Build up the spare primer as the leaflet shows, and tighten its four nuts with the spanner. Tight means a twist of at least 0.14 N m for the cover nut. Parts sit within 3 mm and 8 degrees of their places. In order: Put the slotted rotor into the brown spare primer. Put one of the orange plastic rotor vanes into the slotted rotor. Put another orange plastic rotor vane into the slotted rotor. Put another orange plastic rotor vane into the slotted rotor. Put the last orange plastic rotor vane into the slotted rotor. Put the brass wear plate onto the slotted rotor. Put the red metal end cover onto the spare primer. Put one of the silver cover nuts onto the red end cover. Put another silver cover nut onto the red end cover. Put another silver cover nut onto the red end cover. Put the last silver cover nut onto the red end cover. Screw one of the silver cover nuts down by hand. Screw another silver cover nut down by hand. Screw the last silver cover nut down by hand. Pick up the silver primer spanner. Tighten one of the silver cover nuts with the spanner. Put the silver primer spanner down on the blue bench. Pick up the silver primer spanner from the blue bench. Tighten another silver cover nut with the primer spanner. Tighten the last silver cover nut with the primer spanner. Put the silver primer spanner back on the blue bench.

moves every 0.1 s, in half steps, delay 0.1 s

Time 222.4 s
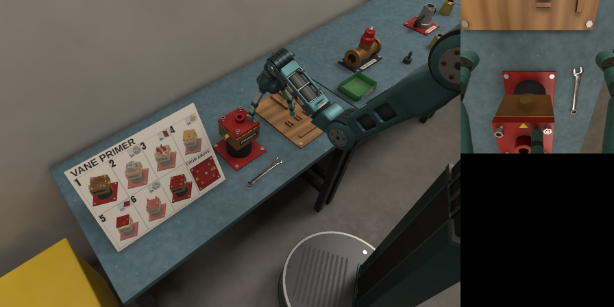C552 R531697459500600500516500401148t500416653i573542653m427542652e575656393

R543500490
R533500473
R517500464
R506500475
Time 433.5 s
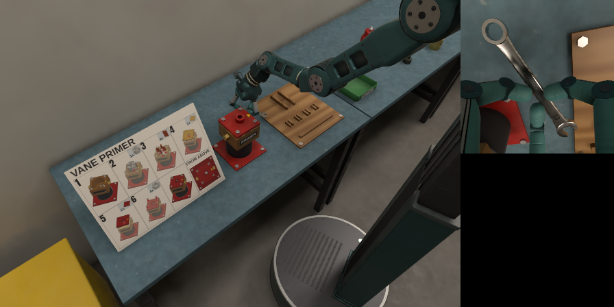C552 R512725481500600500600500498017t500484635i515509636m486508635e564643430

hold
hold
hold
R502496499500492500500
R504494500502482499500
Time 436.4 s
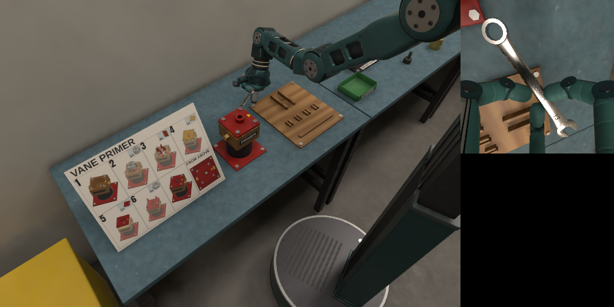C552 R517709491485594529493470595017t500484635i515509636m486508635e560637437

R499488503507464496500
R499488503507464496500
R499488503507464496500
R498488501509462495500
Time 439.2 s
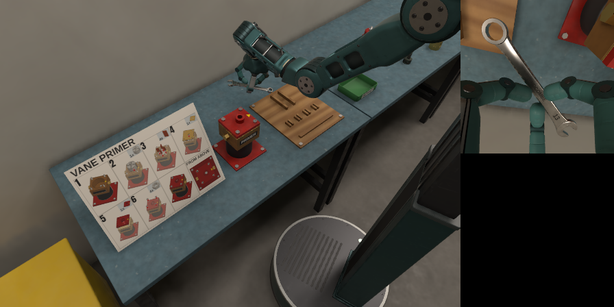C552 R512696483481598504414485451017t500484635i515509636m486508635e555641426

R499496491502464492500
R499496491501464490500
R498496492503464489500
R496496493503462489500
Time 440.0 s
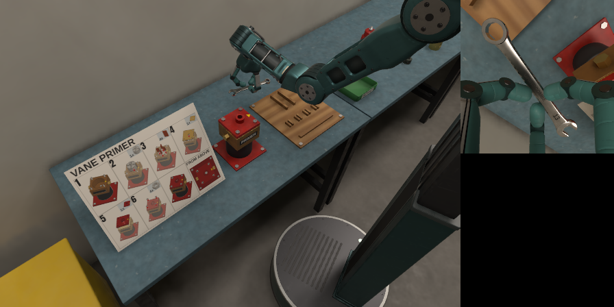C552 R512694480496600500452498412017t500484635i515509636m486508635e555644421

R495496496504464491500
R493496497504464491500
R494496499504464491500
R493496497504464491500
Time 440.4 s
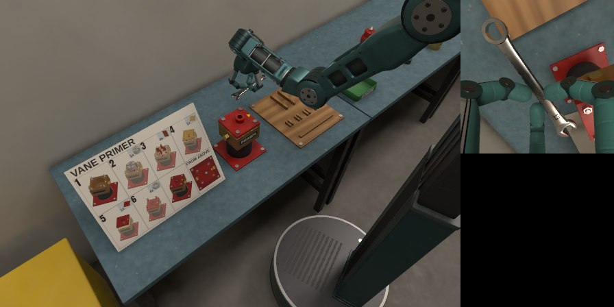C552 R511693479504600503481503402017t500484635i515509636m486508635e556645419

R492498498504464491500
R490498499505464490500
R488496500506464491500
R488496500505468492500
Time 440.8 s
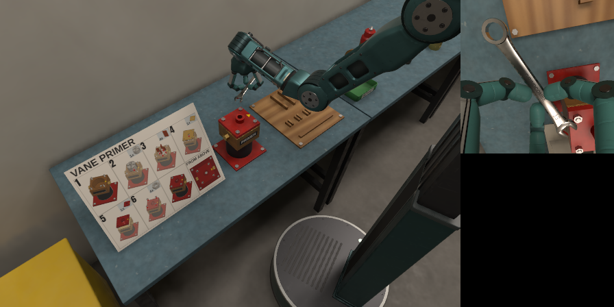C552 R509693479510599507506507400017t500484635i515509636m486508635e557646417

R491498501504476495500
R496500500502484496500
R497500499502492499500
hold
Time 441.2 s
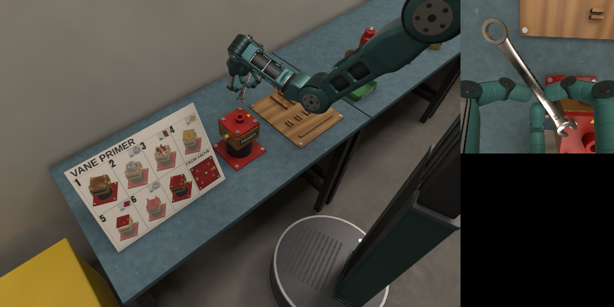C552 R508693480512599512522509403017t500484635i515509636m486508635e557646416

hold
R500498500500500500500
hold
R500500500
R500510500499498498500
R500518500498498497500
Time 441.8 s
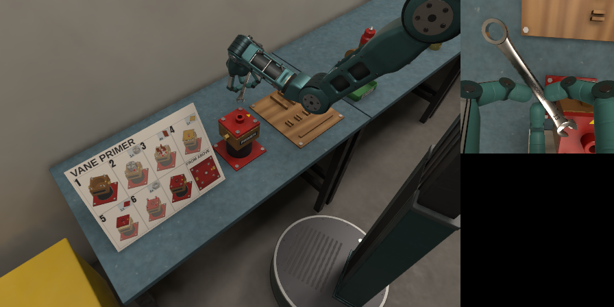C552 R508693479512599512523509403017t500484635i515509636m486508635e557646416

R500516500
R500510500499500498500
R500506500
hold
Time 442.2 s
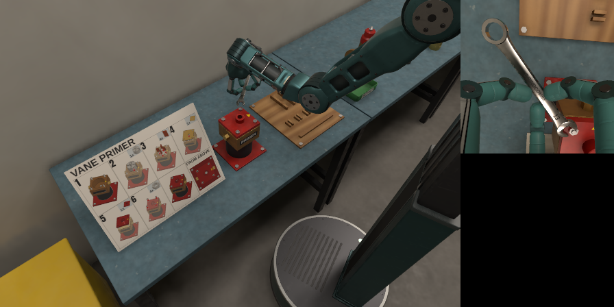C552 R507696479514598511524507403017t500484635i515509636m486508635e556646416

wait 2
R503504501500502500500
R506508501501506502500
R503510498
R501510494
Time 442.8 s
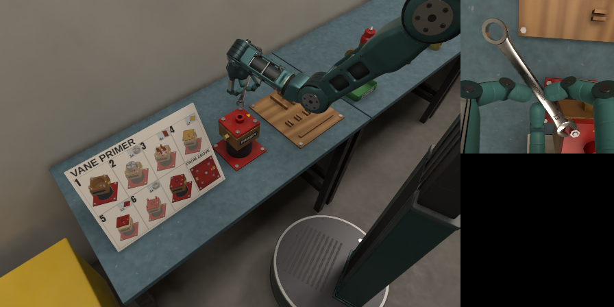C552 R508698480513599511521508403017t500484635i515509636m486508635e557646416

R502506492
R502500492
R499498494
R498500492
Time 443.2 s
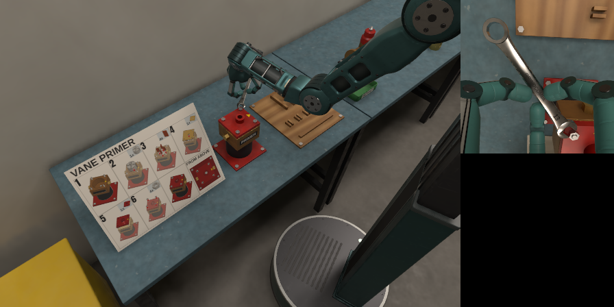C552 R508698478513599511521508403016t500484635i515509636m487508635e557647415

R499500491i495497497
R500500488
R500500484
R498500482
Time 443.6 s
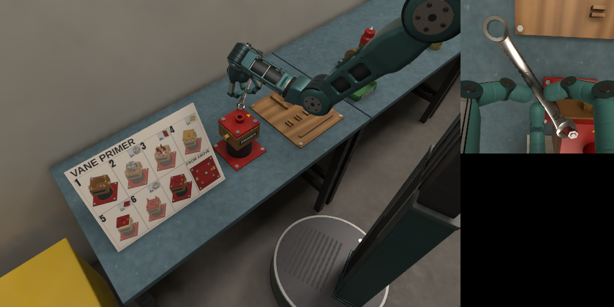C552 R508698477513599511521508403015t500485635i515509636m487507634e558647414

R499500484
R502502487499500498500
R505502490499508498500
R509502492500516500500
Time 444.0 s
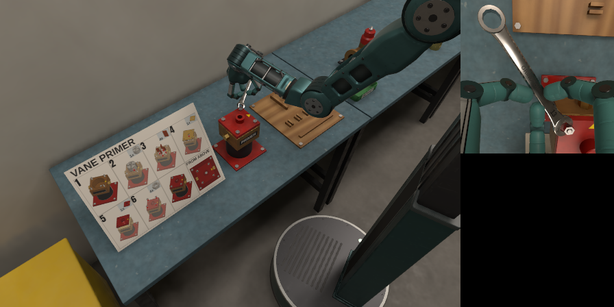C552 R508698476514598511520508402014t500485634i515509637m488507634e558647414

R507502493500512500500
hold
hold
hold
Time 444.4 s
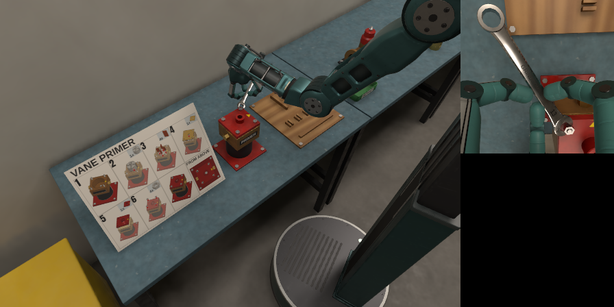C552 R509698475514598510513508401014t500485634i515509637m488507634e558647414

R496504498495496489500
R493504500493494476500
R492504502492494472500
R493504504493494474500
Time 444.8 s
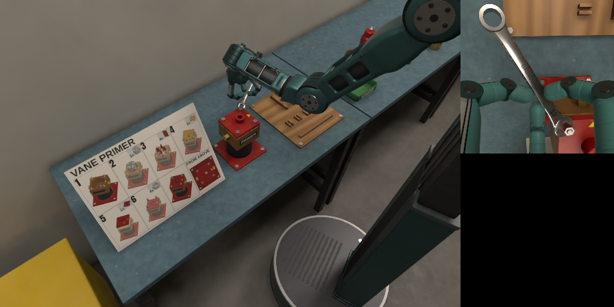C552 R509699475527596507517502401014t500485634i515509637m488507633e551643417

R493502504495494480500
R497498502496496490500
hold
hold
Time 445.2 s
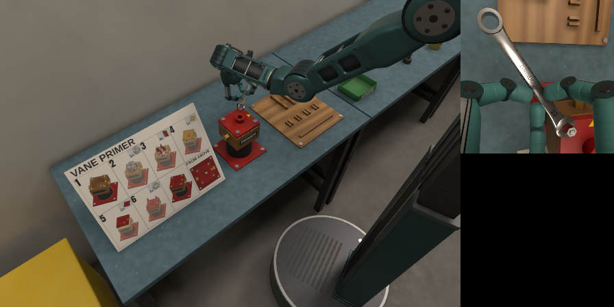C552 R508699476536593505519498402014t500485634i515509637m488507633e546639420

R502498503
R500498507
R499496514
R502492522
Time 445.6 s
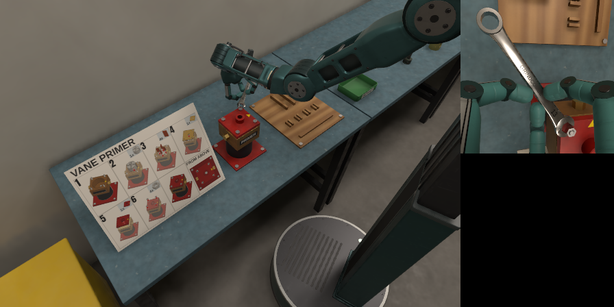C552 R508699478535593505519498402014t500485634i515509637m488507634e546638421

R511492529
R519496535
R532502541499502503500
R543506539500504504500
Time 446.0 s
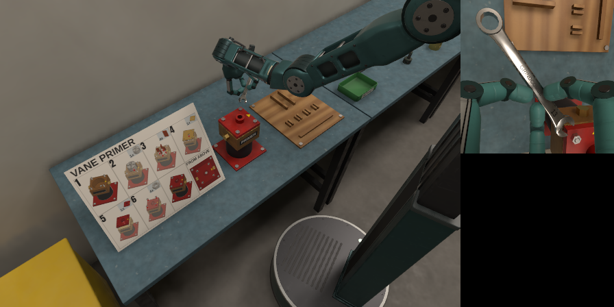C552 R511698484535593505519498402014t500485634i515509637m488507634e547637425

R555516506500506507500
R566522469501506509500
R570528443502506511500
R569530432502508511500
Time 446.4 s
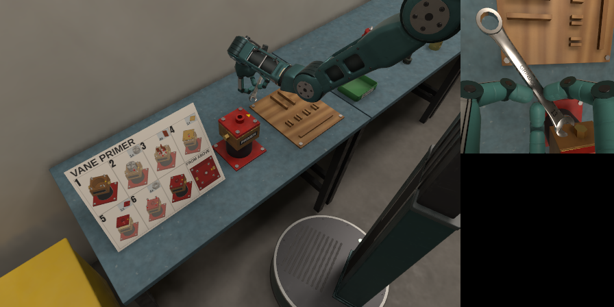C552 R523702483530595503515499401014t500485634i515509637m488507634e561647418

R568532428500508512500
R564532428499508510500
R557534425499508510500
R551534422499508510500
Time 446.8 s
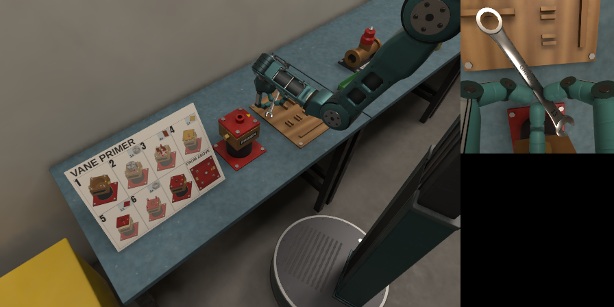C552 R539710465520598502509500400014t500485634i515509637m488507634e578656402

R541534418500510512500
R532534415500510512500
R524536413499508510500
R513536414499508510500
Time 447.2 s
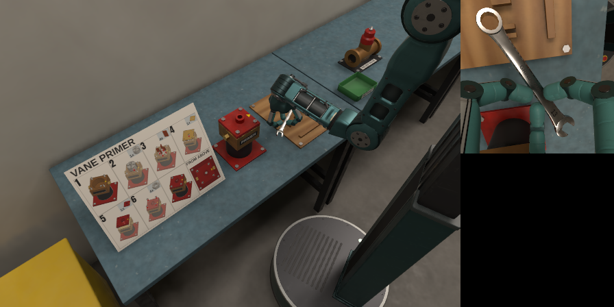C552 R546716449513599501503501400014t500485634i515509637m488507634e593658389

R499536418499508510500
R487536426499506510500
R473536437499506510500
R463534448498506508500
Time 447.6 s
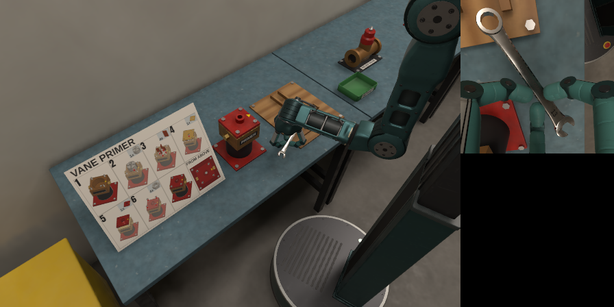C552 R545724432506600501498501400014t500485634i515509637m488507634e600658386

R455530457499504506500
R455526464499504506500
R463520474
R472514482499502503500
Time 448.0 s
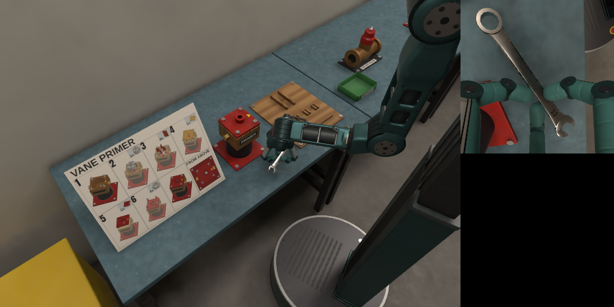C552 R535731423501600501494501400014t500485634i515509637m488507634e595658389

R487508489
hold
R500500500498500501500
R500498500
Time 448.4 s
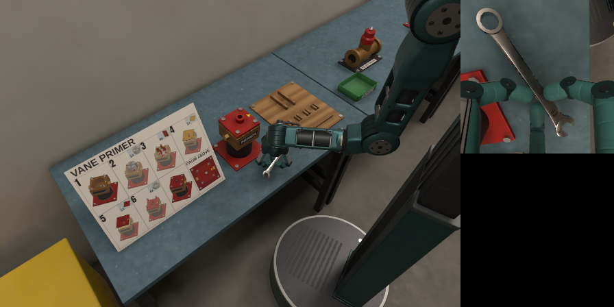C552 R533732421500600501493501400014t500485634i515509637m488507634e594658389

hold
R500502500
R500512500
R500522500
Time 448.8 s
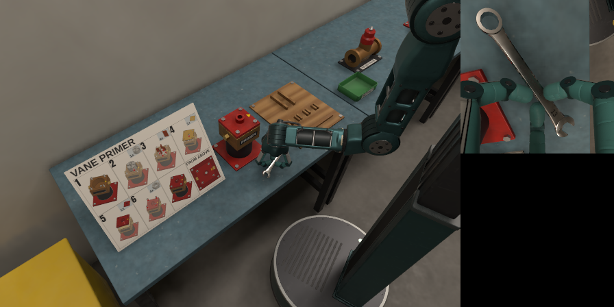C552 R533733421500600500493500400014t500485634i515509637m488507634e594658389

R500522500
R498518501
R498514501
R500510500
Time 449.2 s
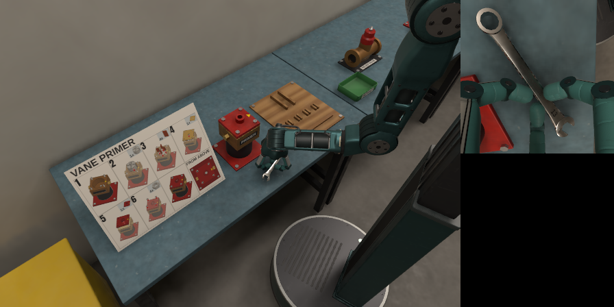C552 R533737421500600500493500400014t500485634i515509637m488507634e592658390

R500506500
R500504500
hold
R502502499
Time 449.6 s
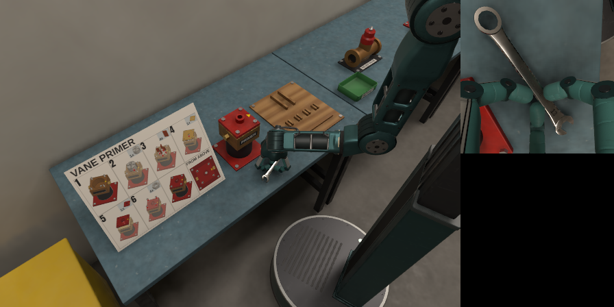C552 R532738421500600500493500400014t500485634i515509637m488507634e592658390

hold
hold
Rt500499501i496498497m500500501
Rt500495502i501500499m496502502
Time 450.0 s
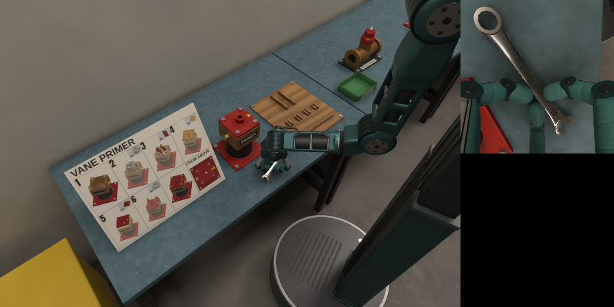C552 R532738421500600500493500400014t500485634i515509637m488507634e592658390

Rt500491503i505503500m492505502
R500502500t500490503i507504500m491505502
Rt500493501m493504501
Rt500497500
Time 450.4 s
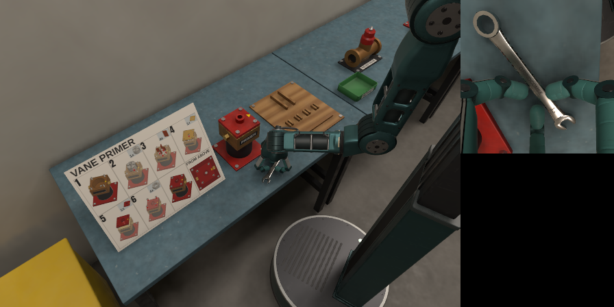C552 R533739421500600500493500400030t500476637i520511636m480511636e592658390

hold
hold
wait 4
R500496500
R500492500
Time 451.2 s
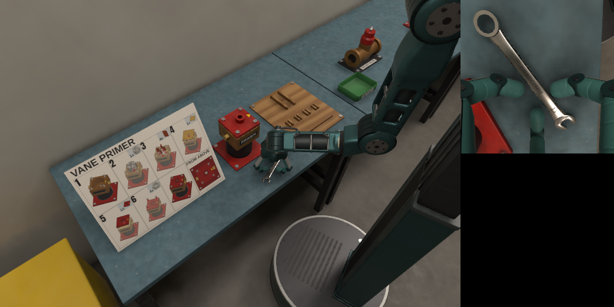C552 R533739421500600500493500400035t500475637i522513637m478513637e592658390

R505492504500498500500
R513492511500496500500
R513492511500494500500
hold
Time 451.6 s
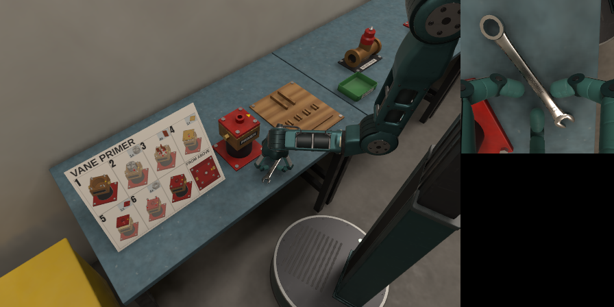C552 R535737423500600500496500400035t500475637i522513637m478513637e594658389

R501500502
hold
hold
R497506499500496500500
